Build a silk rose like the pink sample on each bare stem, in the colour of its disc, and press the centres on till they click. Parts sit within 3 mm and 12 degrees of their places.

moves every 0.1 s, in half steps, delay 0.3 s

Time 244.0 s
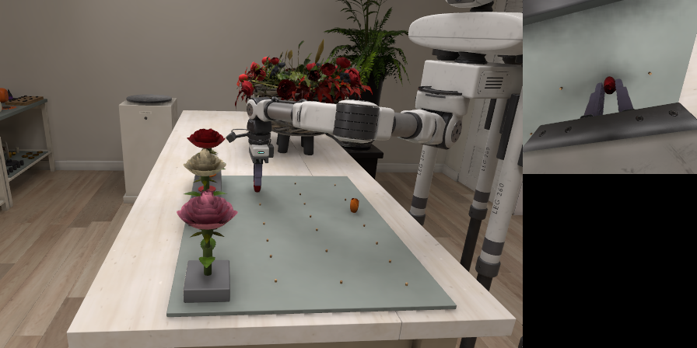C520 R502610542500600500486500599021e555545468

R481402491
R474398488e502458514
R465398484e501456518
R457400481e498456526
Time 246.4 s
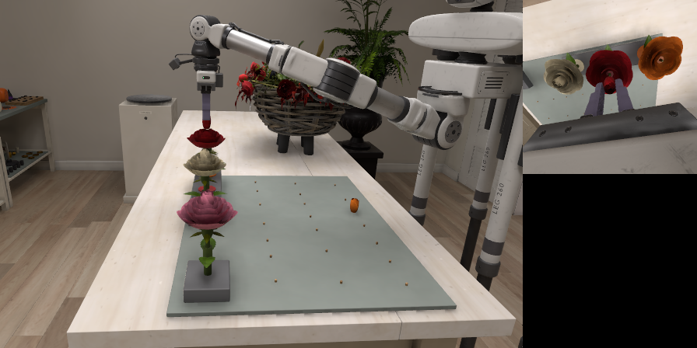C520 R466561524500600500486500599021e546527493

R502510501
R500510500
R498510499
R500506500
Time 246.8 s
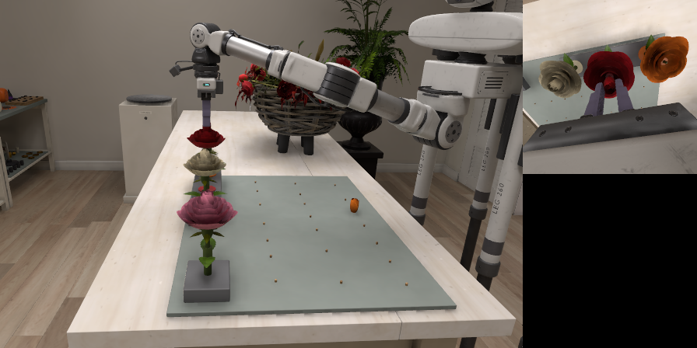C520 R466563525500600500487500599021e546529491

R500502500
hold
hold
R500500500500500500508
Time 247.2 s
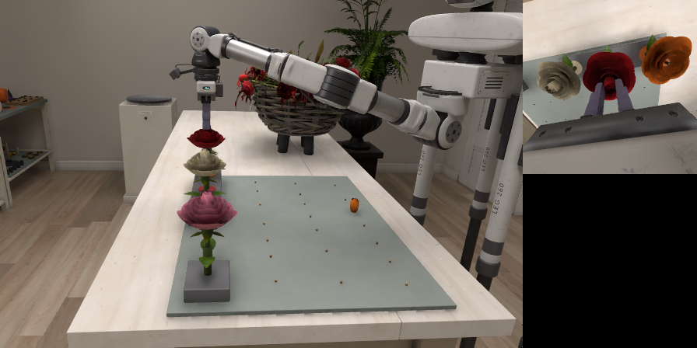C520 R466565525500600500486500599021e546529491

hold
hold
hold
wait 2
R500486500
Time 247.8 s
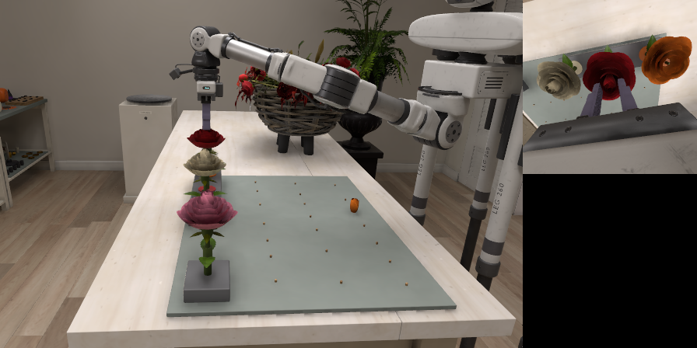C520 R466565525500600500486500599029e546529491

R500474500e501482513
R500476500
R500488500
hold
hold
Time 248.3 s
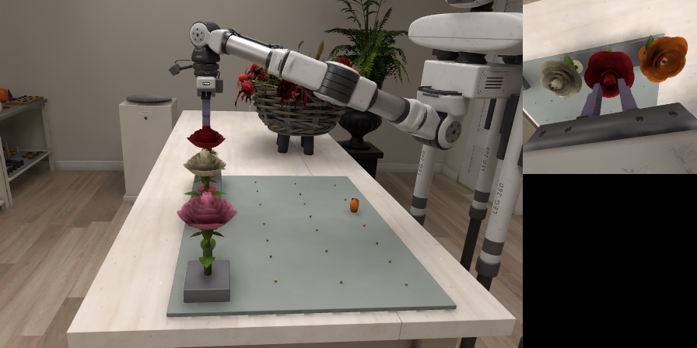C520 R466561525500600500486500599029e546527492

R500500500500500500471
hold
hold
hold
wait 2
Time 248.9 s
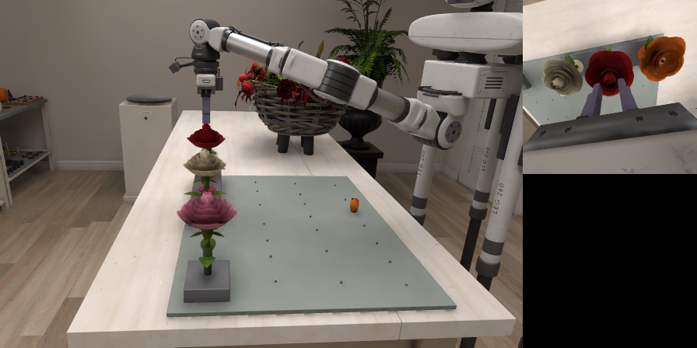C520 R465560525500600500486500599027e546527493

hold
R500506500
R500512500
R500514500
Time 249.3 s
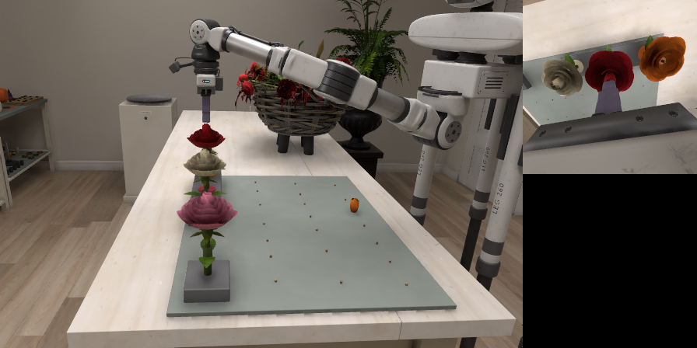C520 R465560525500600500486500599000e546527493

R500514500
R500518500
R498524499
R498528499
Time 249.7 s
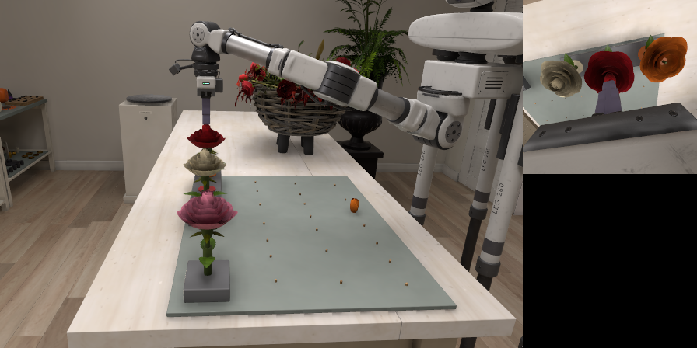C520 R466562525500600500486500599000e546528492

R497530500
hold
R497532500
hold
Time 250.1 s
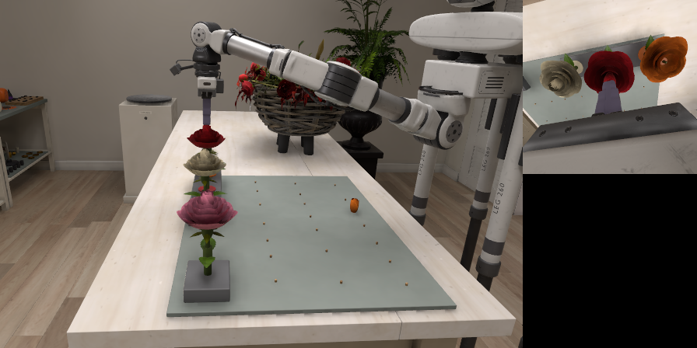C520 R466562525499600500486500599000e546528491

hold
R497520500
R497508500
R497500500
R500494500
R500492500
